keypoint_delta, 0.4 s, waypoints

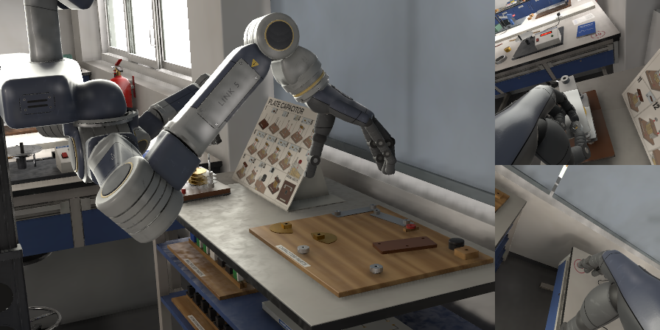R 141 292 1135, 0 100 0, 99 0 14, 96, tips 15 -12 123, 21 106 124, 4 106 125, -13 107 122, -28 104 102. L -130 488 2254, 25 95 19, 61 0 -80, 7, tips 19 -31 107, 18 -60 108, 6 -45 63, -10 -43 57, -22 -42 51. Base. Camera 651, -1 24 97, 100 5 0

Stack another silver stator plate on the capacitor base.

R500500500t500500500 L486523521498498504507498494t500491495i501510495m500500500r500500500l500500500 B500500500
